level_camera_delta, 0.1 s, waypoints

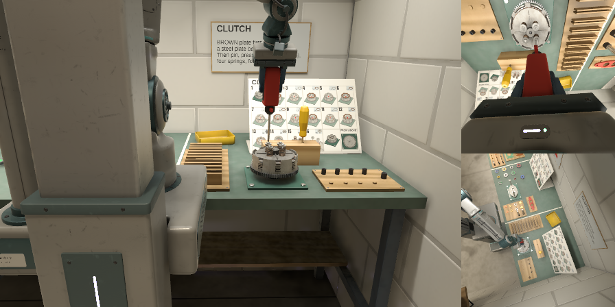R 115 105 937, -2 94 35, -100 0 -5, 42. Base. Camera 1155, 0 31 95, 100 -1 0

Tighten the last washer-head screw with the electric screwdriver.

R505485494499504500490 B500500500
